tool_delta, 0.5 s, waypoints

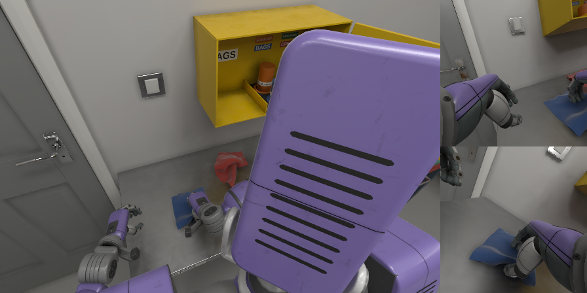R -81 793 455, -15 97 19, -37 -24 90, 41, tips 15 19 124, 21 75 125, 4 74 125, -13 75 122. L -259 732 387, 25 82 52, 34 42 -84, 25, tips 15 -26 125, 21 -66 125, 4 -67 125, -13 -66 122. Base. Camera 824, 1 70 71, 100 -2 0

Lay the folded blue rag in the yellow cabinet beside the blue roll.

R492502472499502497499t500500500i500500500m500501499r500500500 L500500500500500500499t500500500i500500500m500500500r500500500
